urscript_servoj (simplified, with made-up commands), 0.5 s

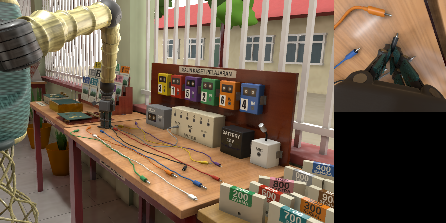R joints 111 -16 31 77 -33 -40 -62, 748 223 19, -2 5 -100, 91 41 0, 11. Torso joints 690. Base. Camera -325 -1123 425, 76 63 -18, 64 -76 3
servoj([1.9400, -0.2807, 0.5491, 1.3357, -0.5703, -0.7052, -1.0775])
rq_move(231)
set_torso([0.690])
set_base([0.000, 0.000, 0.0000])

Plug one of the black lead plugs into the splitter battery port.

servoj([2.0467, -0.2434, 0.5339, 1.4336, -0.4980, -0.6806, -0.9314])
rq_move(254)
set_base([0.000, 0.000, 0.0002])
